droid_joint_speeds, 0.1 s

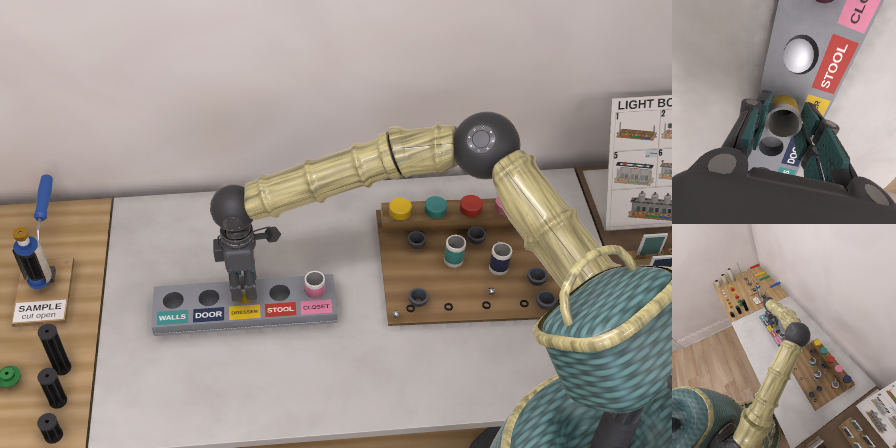R joints 112 5 56 75 -58 -67 -2, 834 117 72, 0 0 -100, -86 51 0, 40. Torso joints 550. Base. Camera -207 633 1551, 54 -39 -75, -59 -81 0

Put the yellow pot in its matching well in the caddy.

[-0.01, -0.01, -0.01, -0.02, 0.00, 0.01, -0.01, 0.69, 0.000, 0.000, 0.000, 0.00]
